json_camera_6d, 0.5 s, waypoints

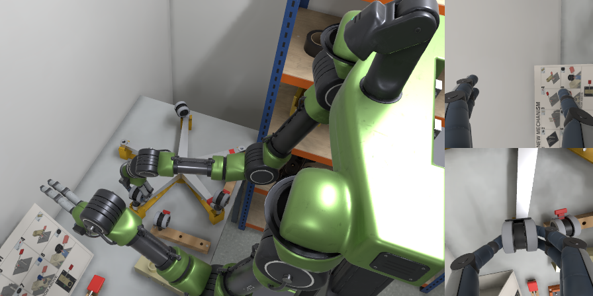R -301 160 1431, -6 63 77, 89 38 -24, 40, tips 0 -27 144, 12 30 146, -12 30 146. L -407 152 1045, -77 -17 61, 29 77 57, 126, tips 0 75 145, 12 -74 147, -12 -74 147. Base. Camera 1371, 7 -62 -78
{"right": {"position": [-0.301, 0.160, 1.431], "rotation": [0.450, -0.676, 0.584, 0.891, 0.382, -0.245], "gripper": 0.040, "thumb": [0.000, -0.027, 0.144], "index": [0.012, 0.030, 0.146], "middle": [-0.012, 0.030, 0.146]}, "left": {"position": [-0.407, 0.152, 1.045], "rotation": [0.567, -0.619, 0.543, 0.288, 0.767, 0.574], "gripper": 0.126, "thumb": [0.000, 0.075, 0.145], "index": [0.012, -0.074, 0.147], "middle": [-0.012, -0.074, 0.147]}, "base": [0.000, 0.000, 0.000]}

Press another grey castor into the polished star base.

{"right": {"position": [-0.300, 0.163, 1.435], "rotation": [0.451, -0.676, 0.583, 0.891, 0.379, -0.249], "gripper": 0.025, "thumb": [0.000, 0.005, 0.130], "index": [0.012, 0.001, 0.137], "middle": [-0.012, 0.002, 0.137]}, "left": {"position": [-0.409, 0.152, 1.046], "rotation": [0.567, -0.619, 0.543, 0.290, 0.768, 0.572], "gripper": 0.126, "thumb": [0.000, 0.075, 0.145], "index": [0.012, -0.074, 0.147], "middle": [-0.012, -0.074, 0.147]}, "base": [0.000, 0.000, 0.000]}
